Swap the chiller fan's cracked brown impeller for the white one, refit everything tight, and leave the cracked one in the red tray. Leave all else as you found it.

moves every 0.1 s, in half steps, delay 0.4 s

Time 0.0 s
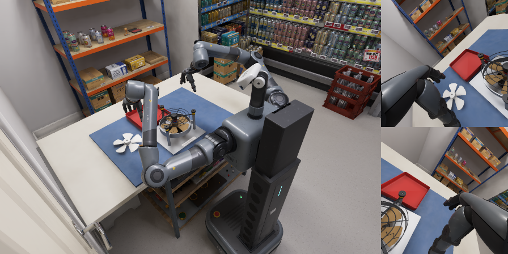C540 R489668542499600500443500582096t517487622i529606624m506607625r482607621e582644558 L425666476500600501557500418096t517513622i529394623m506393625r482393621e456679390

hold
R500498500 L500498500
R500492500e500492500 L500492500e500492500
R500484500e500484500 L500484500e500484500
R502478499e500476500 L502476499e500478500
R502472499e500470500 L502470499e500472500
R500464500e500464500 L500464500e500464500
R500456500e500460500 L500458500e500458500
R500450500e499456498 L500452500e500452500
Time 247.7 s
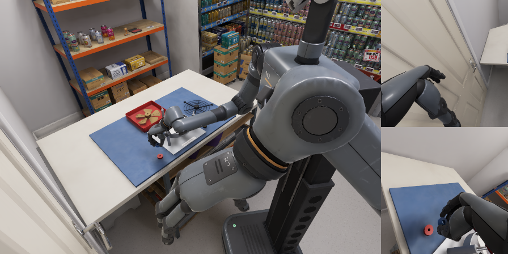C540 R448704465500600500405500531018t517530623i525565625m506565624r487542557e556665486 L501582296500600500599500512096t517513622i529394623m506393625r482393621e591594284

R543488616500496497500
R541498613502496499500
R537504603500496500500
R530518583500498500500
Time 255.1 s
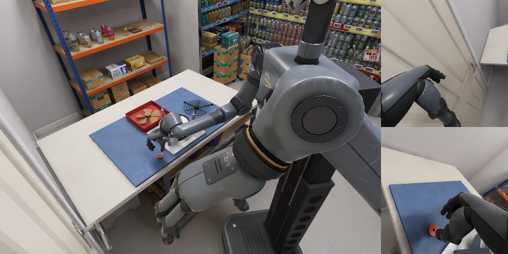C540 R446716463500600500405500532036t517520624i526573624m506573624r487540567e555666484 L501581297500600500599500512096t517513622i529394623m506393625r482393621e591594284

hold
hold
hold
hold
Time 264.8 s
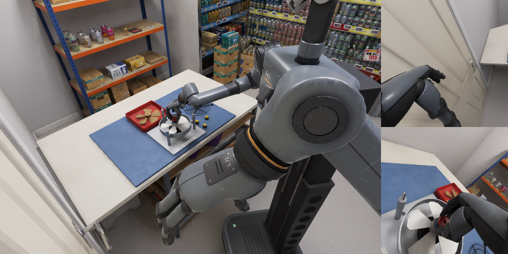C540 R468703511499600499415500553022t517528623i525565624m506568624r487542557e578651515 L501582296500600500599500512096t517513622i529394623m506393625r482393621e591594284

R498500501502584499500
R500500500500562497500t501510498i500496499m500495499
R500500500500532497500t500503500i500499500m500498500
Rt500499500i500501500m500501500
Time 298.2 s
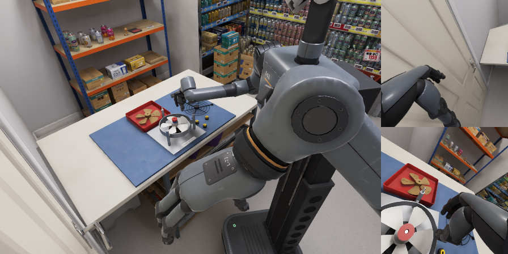C540 R479695532500600500460500592037t517520623i526573625m506573625r487540567e579653513 L501581297500600500599500512096t517513622i529394623m506393625r482393621e591594284

R550536597500478500500
R540558579500482500500
R527572556501488502500
R515574532501492502500
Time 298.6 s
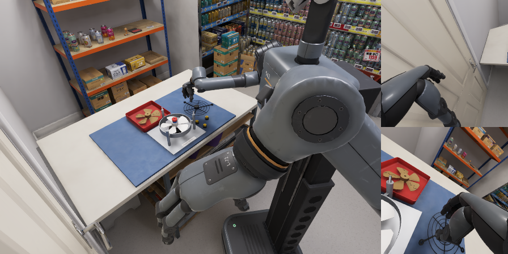C540 R491696555500600499448501586037t517520623i526573625m506573625r487540567e593645517 L501581296500600500599500512096t517513622i529394623m506393625r482393621e591594284

R508566515501494502500
R501548504501496502500
R501532502
hold
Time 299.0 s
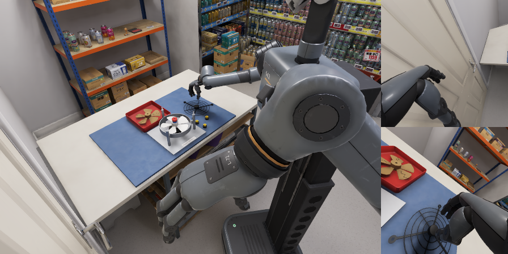C540 R501707572500600499437501578037t517520623i526573625m506573625r487540567e598641520 L502581297499600500599500512096t517513622i529394623m506393625r482393621e591594284

R502504499
hold
hold
R498510501
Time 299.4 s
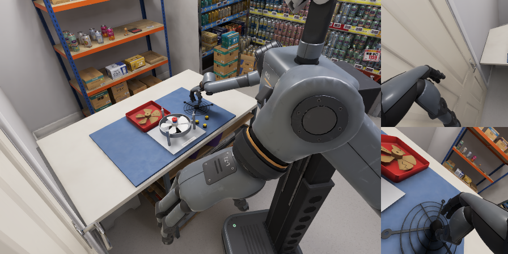C540 R502718574500600500434500576037t517520623i526573625m506573625r487540567e595644518 L501581297500600500599500512096t517513622i529394623m506393625r482393621e591594284

R498522501
R497532503
R498536504t500502500i500497500m500497500
R500528503t500504500i500495500m500495500
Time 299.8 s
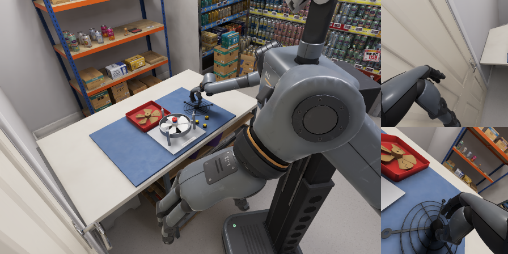C540 R502719574500600500435500576037t517520623i526573625m506573625r487540567e595644518 L501581297500600500599500512096t517513622i529394623m506393625r482393621e591594284

R500518500t500504500m500495500
Rt500501500i500495500m500495500
R500502500t500499500i500495500m500495500
Rt500503500i500499500m500499500
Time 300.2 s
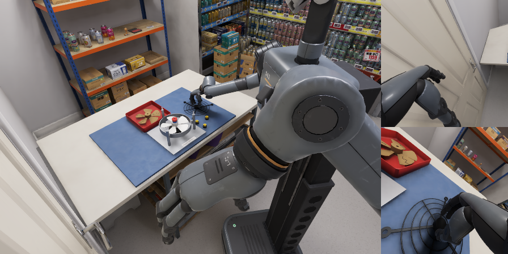C540 R502725574500600499435500576036t517520623i526573625m506573625r487540567e592647516 L501581297500600500599500512096t517513622i529394623m506393625r482393621e591594284

Rt501511498i500497499m500497498r500500498
Rt501519496i500495498m500495497r500500497
Rt501519495i499493498m500493497
R500498500t502518495i499491497m500491497r500500497
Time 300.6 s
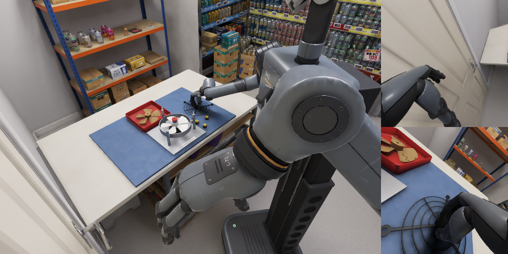C540 R501727574500600500435500576029t517522624i525567625m506567625r487540567e591648516 L501581297500600500599500512096t517513622i529394623m506393625r482393621e591594284

R500490500i499490498r500500497
R500478500t502517496r500500497e508484512
R500466500r500500497e513480515
R502454499
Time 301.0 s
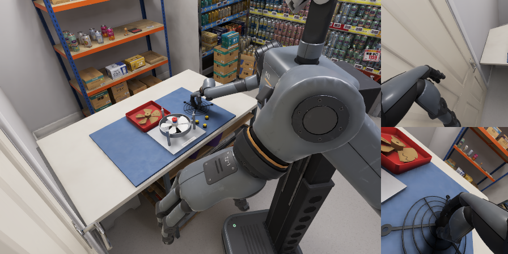C540 R501727574500600500435500576026t517525623i525567624m506567624r487540564e591648516 L501581297500600500599500512096t517513622i529394623m506393625r482393621e591594284

R500436497r500501497
R498418491
R491404481499502498500
R485398468r500501499
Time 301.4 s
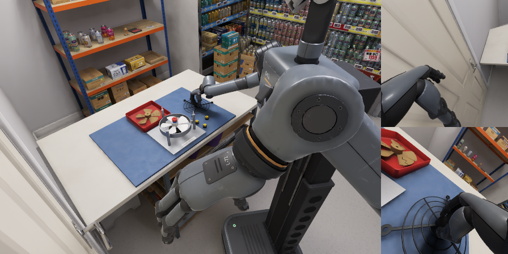C540 R501722574500600500435500576026t517525623i525567625m506567624r487540560e593645517 L501581297500600500599500512096t517513622i529394623m506393625r482393621e591594284

R474400449
R466414431500502497500
R460434418500504497500e481498509
R452454406500504500500e468508506
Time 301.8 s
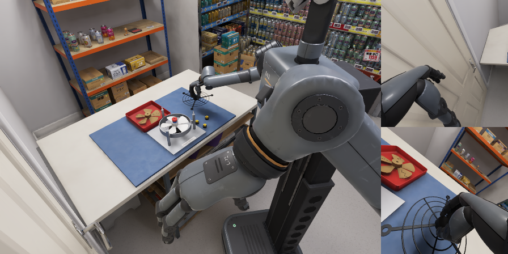C540 R500704572500600500435500576026t517525623i525567625m506567624r487541558e598640520 L501581297500600500599500512096t517513622i529394623m506393625r482393621e591594284

R449472399500504500500e457518500
R447486397e448524498
R447494397500502500500e441526493
R449498399500502500500e435528490
